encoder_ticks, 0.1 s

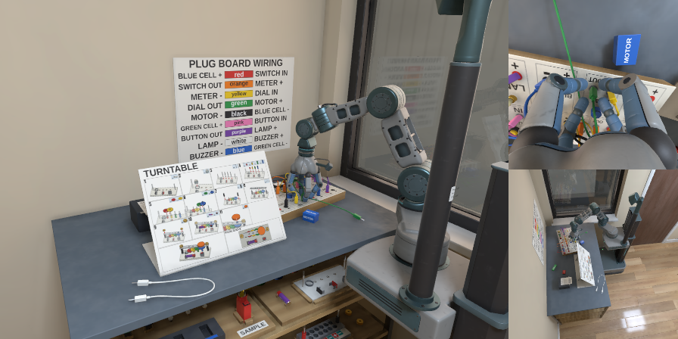R joints 47 -70 23 99 0 58 -42, 540 34 62, 0 0 -100, 42 91 0, 33, tips 0 -26 158, 26 0 158, 0 26 157, -25 0 158. Torso joints 556. Base. Camera -468 866 610, 81 -49 -33, -51 -86 2
2581,1255,2310,3174,2046,2707,1566,33,0,-26,158,26,0,158,0,26,157,-25,0,158,556,0,0,2048

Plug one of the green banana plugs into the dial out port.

2580,1256,2308,3172,2047,2711,1566,37,0,-25,158,25,0,158,0,30,158,-25,0,158,556,0,0,2048
